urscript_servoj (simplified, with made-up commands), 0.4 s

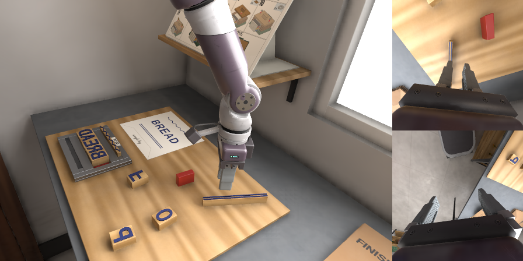R joints -26 25 15 121 0 18 26, 347 -51 286, 0 0 -100, 0 100 0, 94. L joints 33 84 -3 70 -1 29 -7, 462 448 73, -2 0 -100, -42 91 1, 26. Torso joints 890. Base. Camera 569 -28 514, -31 78 -54, 91 40 6
right: servoj([-0.4475, 0.4449, 0.2536, 2.1204, -0.0029, 0.3227, 0.4500])
right: rq_move(0)
left: servoj([0.5688, 1.4683, -0.0511, 1.2290, -0.0164, 0.5082, -0.1195])
left: rq_move(185)
set_torso([0.890])
set_base([0.000, 0.000, 0.0000])

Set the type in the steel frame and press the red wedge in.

right: servoj([-0.4479, 0.4442, 0.2539, 2.1214, -0.0018, 0.3223, 0.4495])
left: servoj([0.5291, 1.5803, -0.0983, 1.0488, -0.0059, 0.6175, 0.0063])
set_base([0.000, 0.000, 0.0003])
